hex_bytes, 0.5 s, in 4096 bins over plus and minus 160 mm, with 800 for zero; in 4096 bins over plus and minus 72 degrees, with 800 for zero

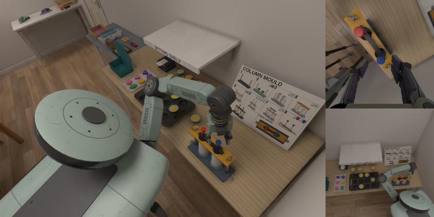R 115 687 412, 1 100 0, 100 -1 1, 60. Base. Camera 1764, -13 73 67, 98 18 0

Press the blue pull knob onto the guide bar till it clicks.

7435FE56B8008008007F8800800800
